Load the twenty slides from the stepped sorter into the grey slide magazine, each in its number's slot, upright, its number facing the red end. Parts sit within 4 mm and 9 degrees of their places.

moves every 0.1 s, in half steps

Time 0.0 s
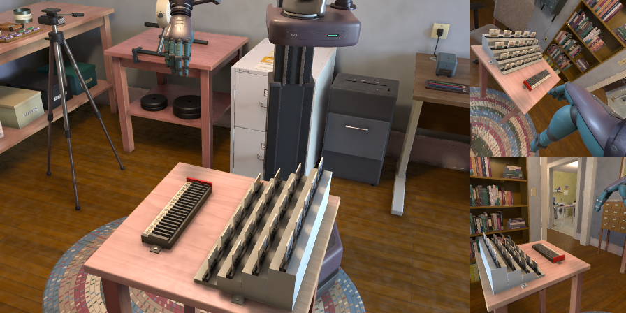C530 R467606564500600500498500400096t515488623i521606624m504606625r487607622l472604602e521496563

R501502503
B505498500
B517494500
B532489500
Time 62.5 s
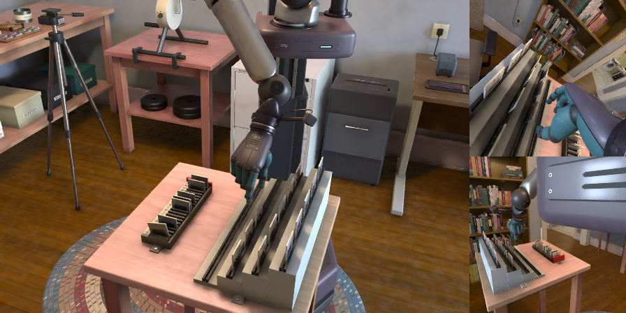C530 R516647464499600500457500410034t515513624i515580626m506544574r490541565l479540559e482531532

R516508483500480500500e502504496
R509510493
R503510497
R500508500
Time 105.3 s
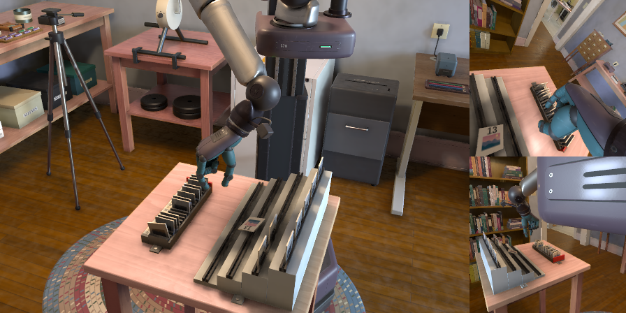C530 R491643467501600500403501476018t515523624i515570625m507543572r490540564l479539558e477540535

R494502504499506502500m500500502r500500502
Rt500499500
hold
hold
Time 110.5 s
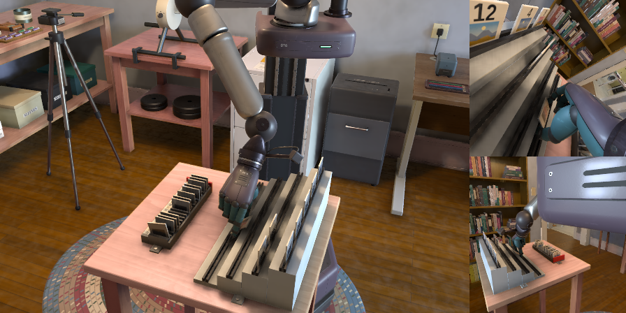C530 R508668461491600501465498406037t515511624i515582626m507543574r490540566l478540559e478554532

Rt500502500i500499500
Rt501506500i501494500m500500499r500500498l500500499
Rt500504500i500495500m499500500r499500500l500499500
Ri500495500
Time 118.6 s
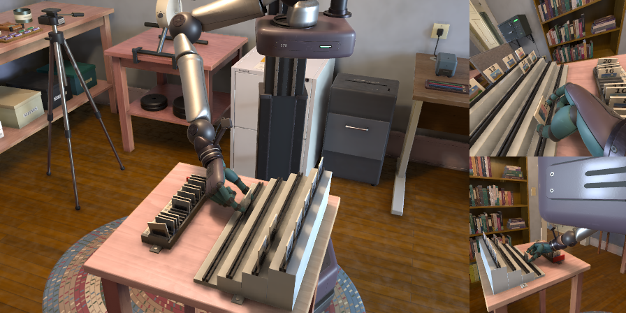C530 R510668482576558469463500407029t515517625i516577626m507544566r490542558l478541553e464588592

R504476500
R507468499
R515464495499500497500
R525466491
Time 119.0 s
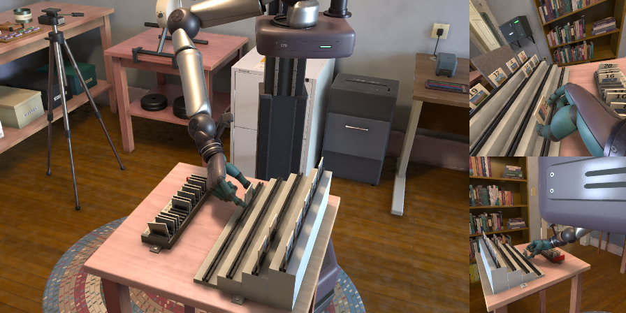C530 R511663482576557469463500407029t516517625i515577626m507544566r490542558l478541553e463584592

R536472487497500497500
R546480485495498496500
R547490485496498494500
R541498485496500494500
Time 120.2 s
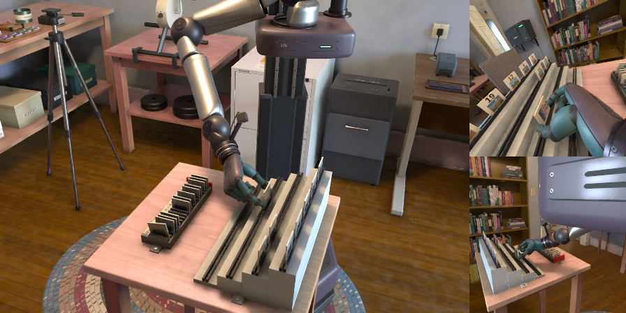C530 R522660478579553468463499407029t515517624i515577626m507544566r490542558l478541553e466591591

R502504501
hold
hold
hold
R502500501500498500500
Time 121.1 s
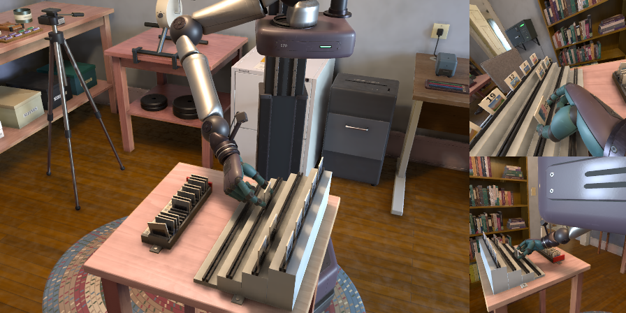C530 R522660478579553469465499407029t515517624i515577626m507544566r490542558l478541553e465590590

R500504500
hold
R502506501
hold
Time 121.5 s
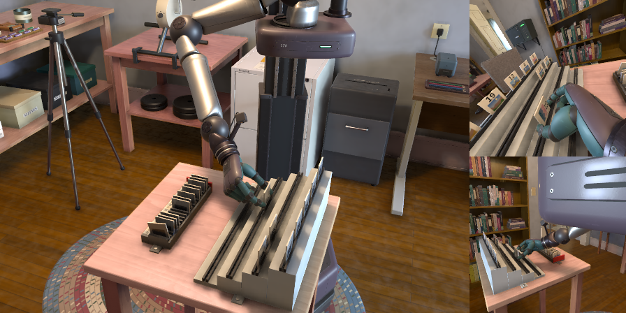C530 R522660477579553470465499406029t515517624i515577626m507544566r490542558l478541553e465590590

hold
R502504501
hold
R500504500
R500504500
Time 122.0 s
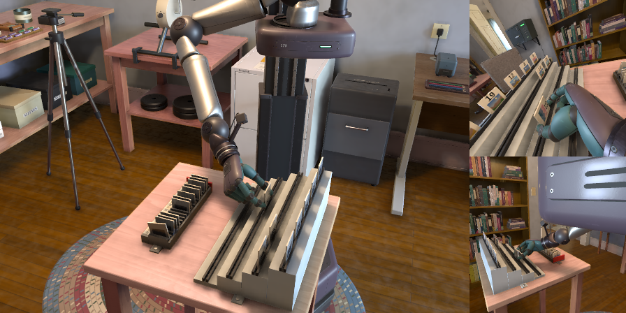C530 R522661477579553470465499406029t515516624i515576626m507544566r490542558l478541553e465590590

hold
R502504501
hold
hold
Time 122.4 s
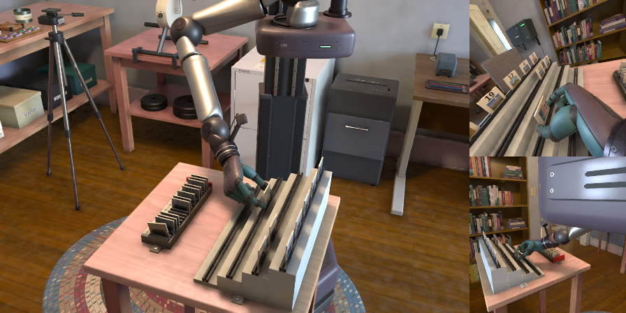C530 R522661477579553470465499406029t515516624i515576626m507544566r490542558l478541553e465590590

hold
R501502503501500503500
hold
R503500503502502505500
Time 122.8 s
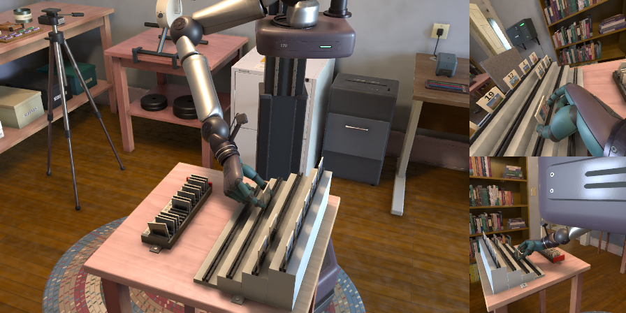C530 R522661478579554470465499406029t515516624i515576626m507544566r490542558l478541553e465590590

R505500504501502507500
R504500506503500508500
R504502506502500505500
R502502505
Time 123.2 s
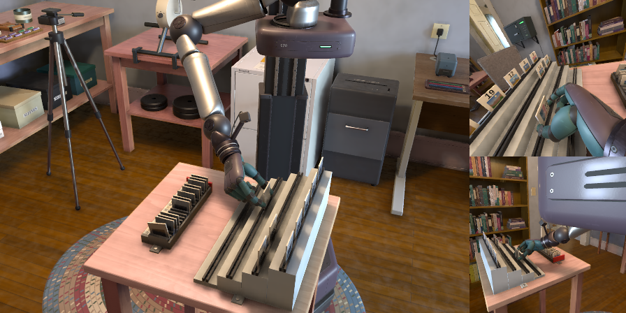C530 R522661478576557470464499407029t515516624i515577626m507544566r490542558l478541553e465589590

R503502503
R502502505
hold
R503502503
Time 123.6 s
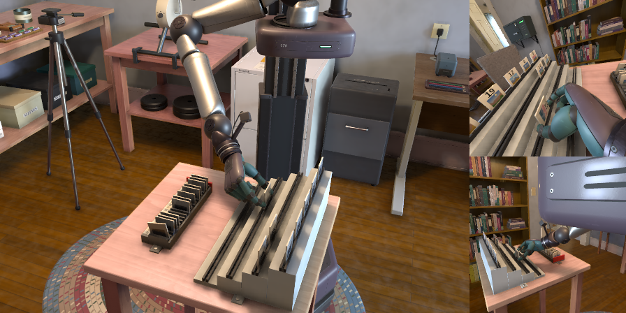C530 R523661479576557470464499407029t515516624i515577626m507544566r490542558l478541553e465590591

hold
hold
R501502503
hold
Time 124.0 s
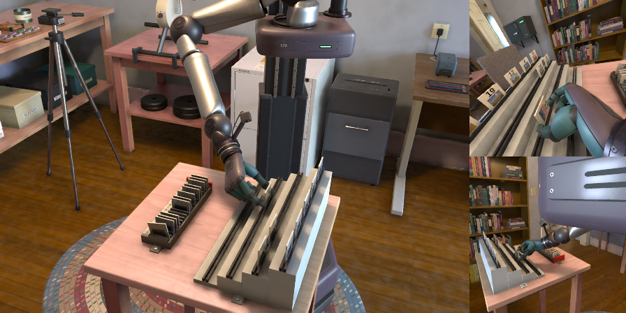C530 R523661479576557470464499407029t515516624i515577626m507544566r490542558l478541553e465590591

hold
hold
R502502501
R502504501
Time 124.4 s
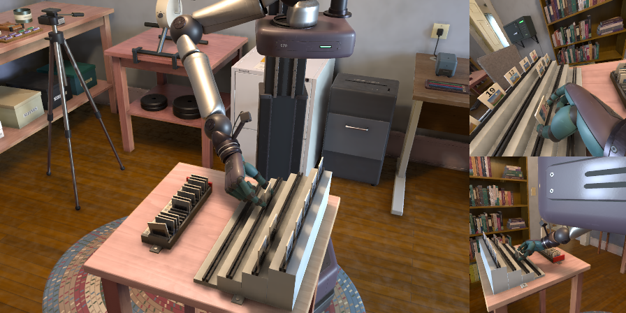C530 R523661479576557470464499407029t515516624i515577626m507544566r490542558l478541553e465590591

R502506501
R502508501
R502508501
hold
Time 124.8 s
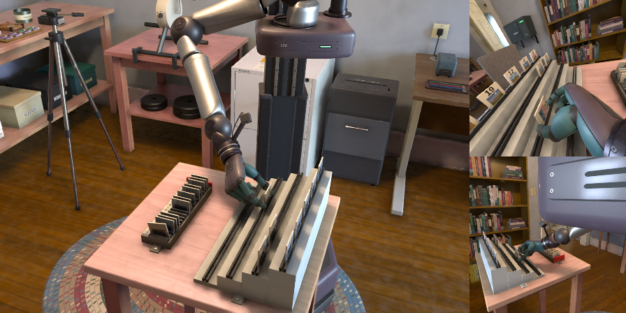C530 R523662479576557470464499407029t515516624i515577626m507544566r490542558l478541553e465590591

hold
hold
Rt500504500i500496500
Rt500501500i500499500
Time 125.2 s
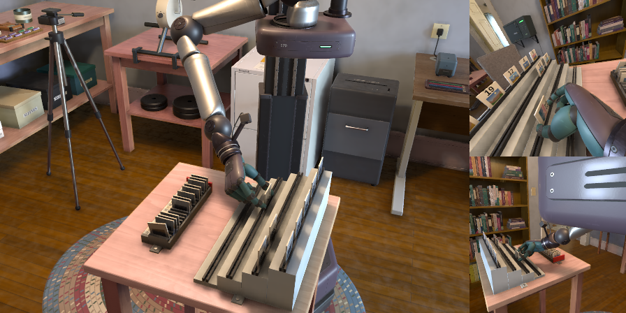C530 R523662479576557470464499407029t516517624i515577626m507544566r490542558l478541553e465590591

Rt500498500i500501500
Rt499496500i500503500
Rt499494500i500506500m500500501r500500501l500500501
Rt498494500i500506500m500499504r500500503l500499503
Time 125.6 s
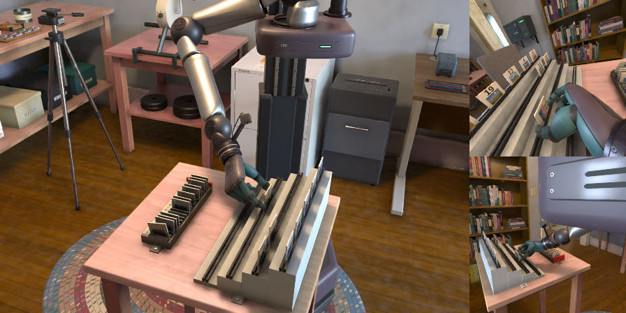C530 R523662479576557470464499407034t517514625i515580626m507544566r490542558l478541553e465590591

Ri500505500m500500506r500500504l500499504
Rt498496500i500501500m500500506r500500504l500500503
Rt497497500i500499500l500500502
R500502500t497498500i500500499m500500503r500499504l501499503
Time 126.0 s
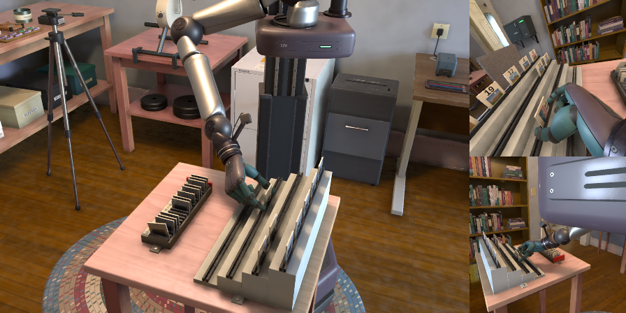C530 R523662479576557470464499407040t516509625i515584626m507544573r490542563l478540557e465590591

R497498501t498503500i500498500
R491492505t499508500i500495500m500500498r500499500l501500500
R483484508t499508499r500500497l501500497
R476474511t500499500i500501500m500500501r500500501l500500501
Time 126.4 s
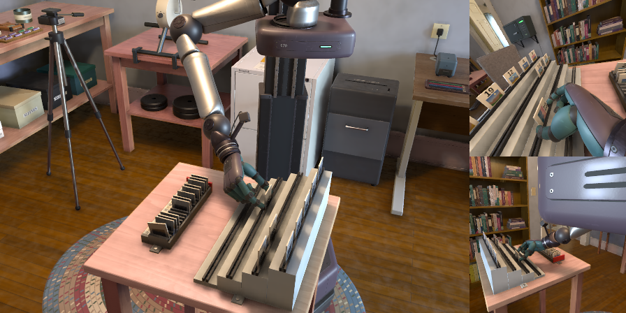C530 R521661480576557470464499407032t515515625i515579626m507544572r490541564l479540558e465589592

R473466512499498502500t500505500i500493500
R472458510499492502500t500510500i500488500
R473454506498482504500e472406464
R484458497498466506500t500511500i500488500
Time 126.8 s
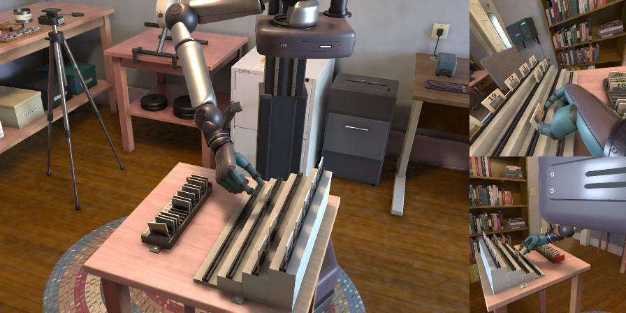C530 R517654481577558473468498405019t515523624i515570626m507544574r490541566l479539560e461578591

R491466490496452509500t500509500i500494500
R497472481495440511500t500503500i500495500
R502474475495432513500t500501500
R506478470494424515500t500503499i501494499m500500499r500500499l500500499
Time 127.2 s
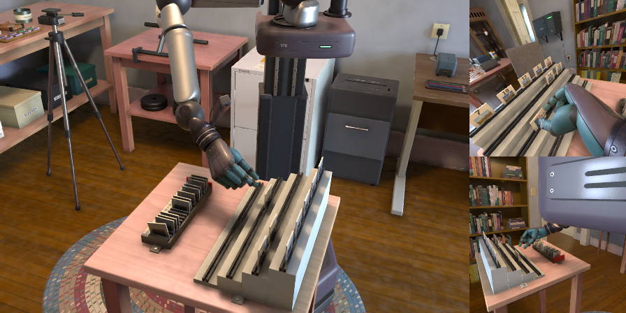C530 R515649480578562497500495400009t515530624i515563626m507544574r490541566l479539560e460561571

R511482468495420517500t500500499i500498500m499500500l501500500
R514488467495418517500t500502500i500501500
R517492466494420515500i500502500
R519498467494422515500
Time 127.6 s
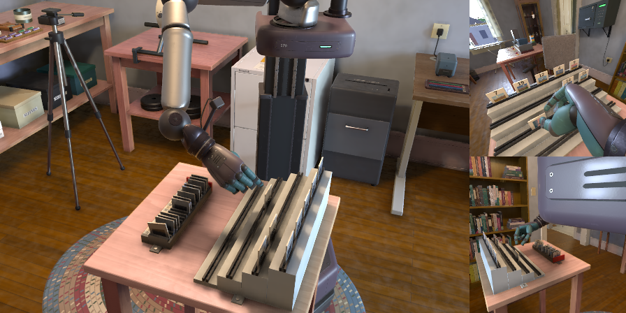C530 R517647475565570529547493412006t515531624i516561625m506544574r490541566l479539560e468555547

R521502472494426515500
R521506476496430514500
R521510481497438512500
R519512486495446511500
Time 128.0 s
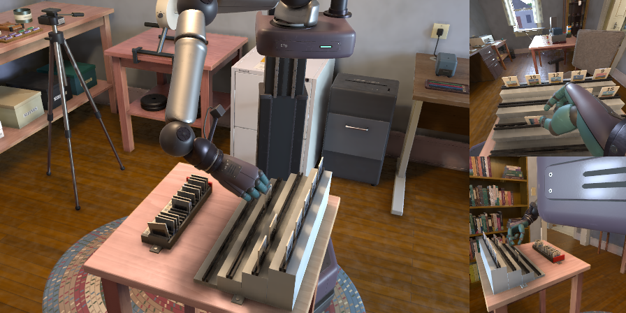C530 R519647471542576550580496440006t515532624i516561625m506544575r490541566l479539560e481559529

R517514492496454509500
R514514497497462507500
R511516500498472506500
R509514504498482504500
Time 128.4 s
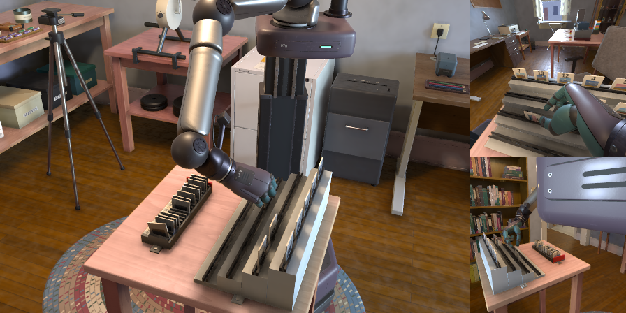C530 R521650470525578557592499461006t515532624i516561625m506544575r490541566l479539560e490562520

R507512505499488502500
R504508506
R502508505
hold
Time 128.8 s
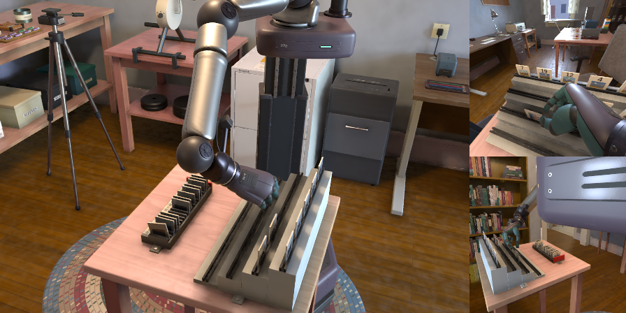C530 R521652470521579558594500466006t515532624i516561625m506544575r490541566l479539560e492564519

hold
hold
R502506505500502500500
R504510510
R505516515
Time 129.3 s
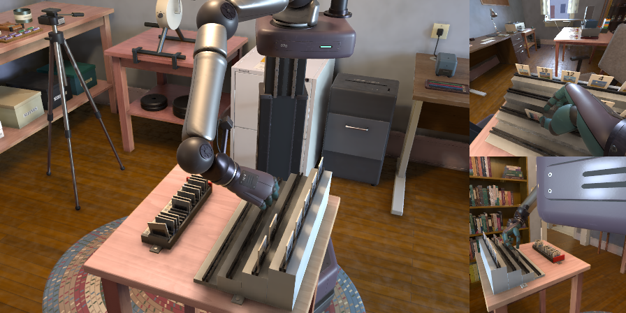C530 R522653471521579558594500465006t515532624i516561625m506544575r490541566l479539560e491564519

R506520518499502502500
R506522518
R506518516
R504512510
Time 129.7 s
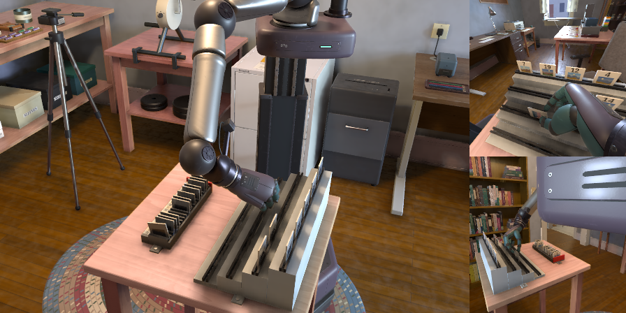C530 R522656474521579558593501464006t515532624i516561625m506544575r490541566l479539560e490564521

hold
hold
Rt500505500i500496500
hold
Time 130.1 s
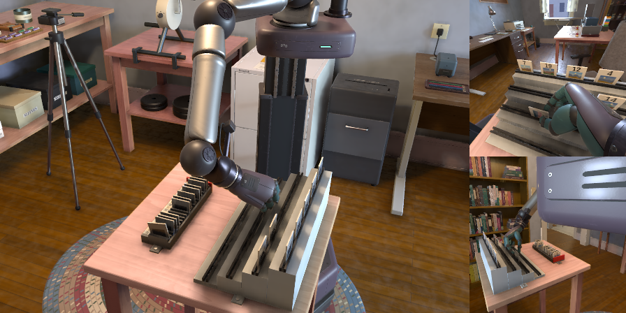C530 R523656474521579557593501464004t515533624i516560625m506544575r490541566l479539560e490564521

R501502503t499505500i500496500
Rt499505500i500496500
Rt500504500i501496500
Rt500505500i500495500
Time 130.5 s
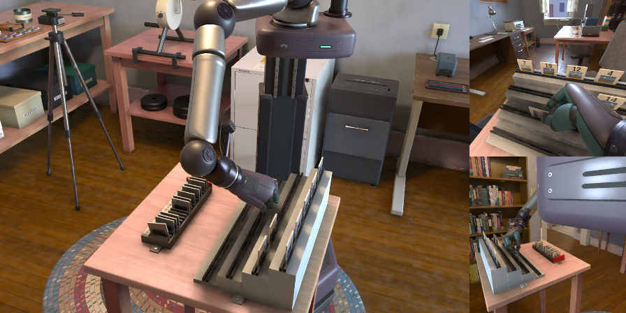C530 R523657474521579557593501464000t515539625i516555626m506544574r490541566l479539560e490564521

Rt500501500i500498500
Rt501505498i501495498m500500499l500500499
Rt501509496i502491496m501500497r500500497l500500497
Rt501511496i502491496
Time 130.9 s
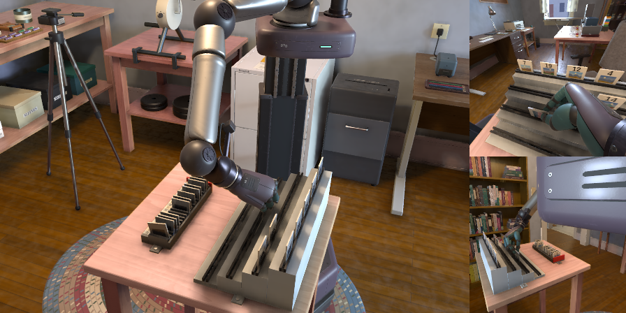C530 R523657474521579557593501464000t515540624i517554625m506544573r490541565l479539558e490564521

Ri501491497m500500497r500500497
R501500503m500500497r500500497l501500498
Ri501490497m500500497l501500498
R501498503i502490496m500500497r500500497l500500498
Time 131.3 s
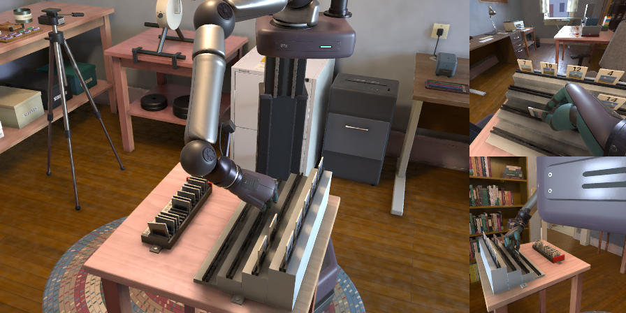C530 R523657474521579557593501464000t515541624i516554626m506544569r491540561l479539555e490564521

R501494503m500500497r500500497l500500498
R501488503
R500482500498500499500m500500497r499501497l500501498
R500478500493500501500
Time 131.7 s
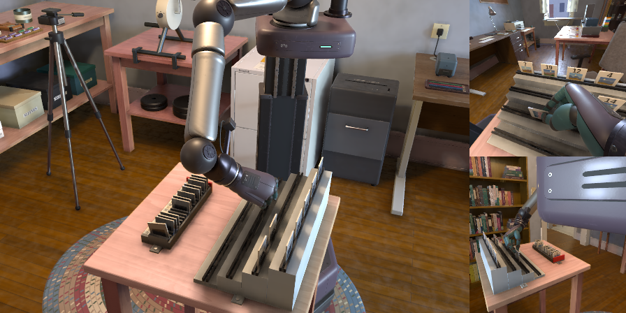C530 R523655474521579557593501464000t515540624i517554625m506544566r490540558l479540553e489562521

R501474503488500503500m500500497
R503474508475500509500m500501498r500501499l500501499
R502474510461500514500
R503478512446500520500
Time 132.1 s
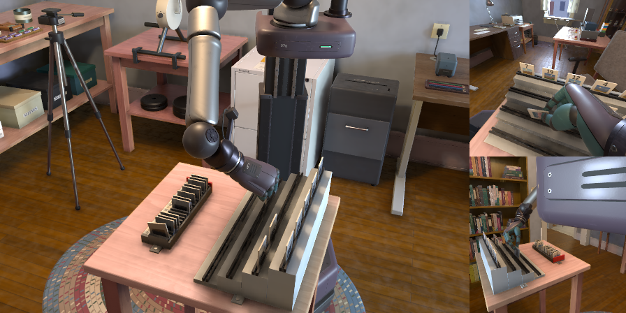C530 R523651474518587547593500464000t515540624i517553625m506545563r490542557l478541552e484552525

R505482513433500524500t502510497i501491497r500502499l500501499
R506488516423500528500
R507494518418500530500
R507500518415500531500
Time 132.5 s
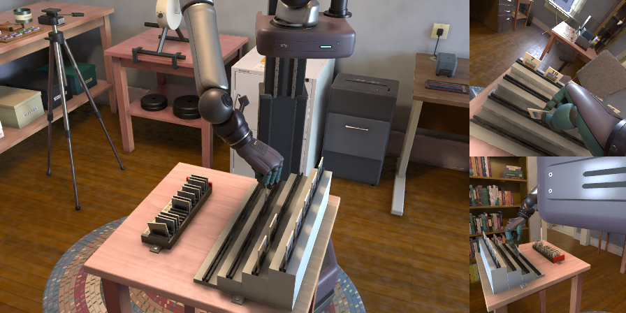C530 R523649475503600506594500465000t515541624i516554625m506545563r490543556l478542551e475537539

R507504518418500530500
R506508516423500528500
R505512513428500526500
R507514509439500522500
